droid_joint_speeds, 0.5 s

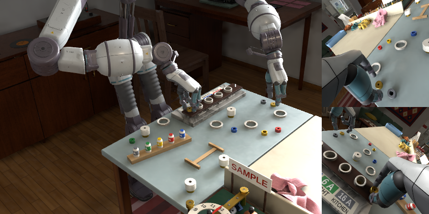R joints 44 56 -64 124 21 -65 60, 537 -173 852, 0 0 -100, 98 18 0, 9, tips 22 37 153, 23 78 155, 9 55 79. L joints 61 44 -71 91 50 -45 20, 727 159 820, 0 0 -100, -86 50 0, 27, tips 21 -26 153, 22 -91 155, 8 -54 93. Torso joints 550. Base. Camera 1503 -1176 1673, -65 57 -51, 68 73 -6

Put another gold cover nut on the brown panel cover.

[0.00, 0.00, 0.00, 0.00, 0.00, 0.00, 0.00, 1.00, 0.000, 0.000, 0.000, 0.000, 0.000, 0.000, 0.000, 0.000, 0.000, -0.01, -0.01, -0.02, -0.04, -0.01, 0.04, 0.00, 0.77, 0.000, 0.000, 0.000, 0.000, 0.000, 0.000, 0.000, 0.000, 0.000, 0.000, 0.000, 0.000, 0.000]
